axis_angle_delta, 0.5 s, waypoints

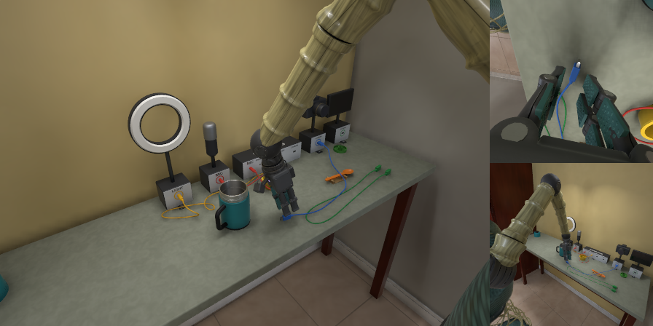R 682 -108 57, -11 -26 -96, 98 -18 -7, 29. Base. Camera 147 355 624, 74 -44 -51, -53 -85 -4

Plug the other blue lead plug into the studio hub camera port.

position: -0.2 -0.6 -2.5; rotation: -0.95 0.30 0.06 3.9
base: 0.0 0.0 0.0
